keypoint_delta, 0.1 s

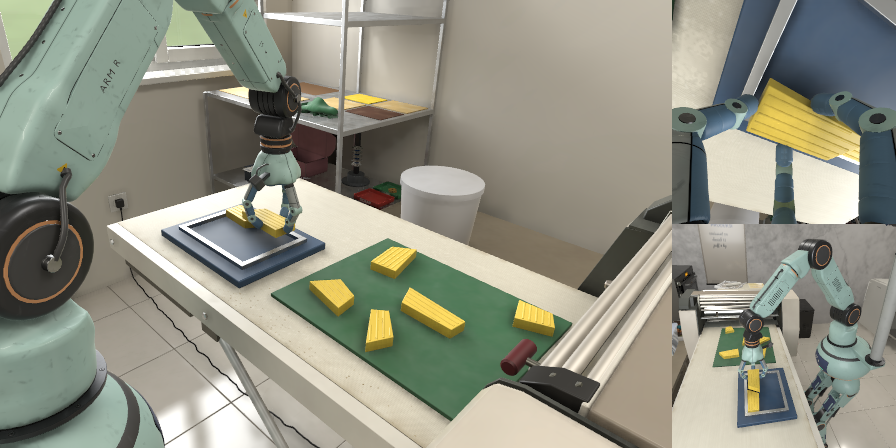R -104 431 892, -1 100 1, -69 -1 72, 54, tips 0 -34 146, 31 18 147, -31 18 147. Base. Camera 495, 2 44 90, 100 -4 0

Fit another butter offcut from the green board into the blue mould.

R502509497489499513510499491t500504499i494498499m506497499 B500500500
